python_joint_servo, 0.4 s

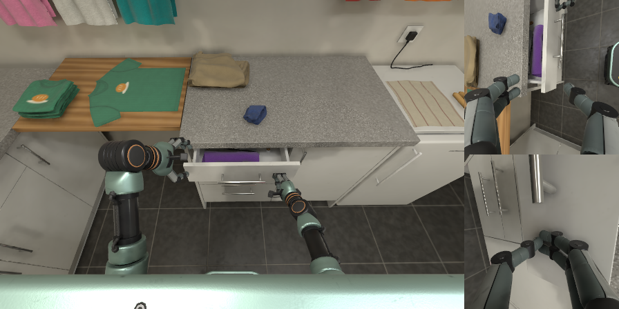R joints -5 0 70 54 -13 -53, 539 -194 21, 83 18 -53, 54 0 84, 0, tips 0 -7 144, 12 4 146, -12 1 144. L joints -3 -4 127 17 -95 -1, 473 148 273, 47 -34 -81, -86 0 -50, 70, tips 0 44 146, 12 -42 147, -12 -42 146. Torso joints 840. Base. Head 0 56. Camera 122 0 829, 56 0 -83, 0 -100 0
right.servo_j([-0.086, -0.002, 1.217, 0.941, -0.225, -0.928])
right.gripper.move(0.000)
right.move_thumb(0.000, -0.007, 0.144)
right.move_index(0.012, 0.004, 0.146)
right.move_middle(-0.012, 0.001, 0.144)
left.servo_j([-0.044, -0.062, 2.223, 0.299, -1.659, -0.010])
left.gripper.move(0.070)
left.move_thumb(0.000, 0.044, 0.146)
left.move_index(0.012, -0.042, 0.147)
left.move_middle(-0.012, -0.042, 0.146)
torso.move(0.840)
base.move(0.000, 0.000, 0.000)
head.move(0.000, 0.980)

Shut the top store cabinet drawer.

right.servo_j([0.023, -0.002, 1.081, 1.160, -0.196, -1.152])
right.move_thumb(0.000, -0.008, 0.144)
right.move_middle(-0.012, 0.004, 0.146)
left.servo_j([-0.042, -0.063, 2.221, 0.298, -1.659, -0.011])
left.move_thumb(0.000, 0.045, 0.146)
left.move_index(0.012, -0.044, 0.146)
left.move_middle(-0.012, -0.043, 0.146)
